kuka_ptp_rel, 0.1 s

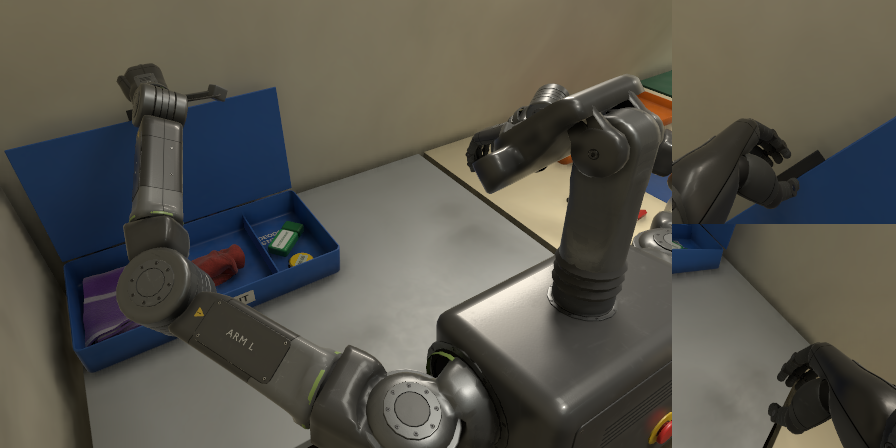R joints 91 74 -71 104 77 -67 21, 535 -368 162, 0 0 -100, 98 18 0, 30, tips 15 24 124, 21 69 125, 4 70 125, -12 70 121, -27 72 109. L joints 105 33 -67 56 47 -40 29, 812 285 391, 67 -2 -74, -74 2 -68, 28, tips 15 -25 125, 21 -68 125, 4 -68 125, -12 -69 121, -28 -71 109. Torso joints 187. Base. Camera -114 387 777, 68 -36 -64, -49 -87 -3

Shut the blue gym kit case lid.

R: PTP_REL {A1 0.01, A2 0.06, A3 0.00, A4 0.10, A5 -0.01, A6 0.00, A7 0.05}
R: GRIP(30.0)
L: PTP_REL {A1 0.05, A2 -0.38, A3 0.04, A4 -0.94, A5 0.41, A6 0.42, A7 -0.67}
L: GRIP(28.0)
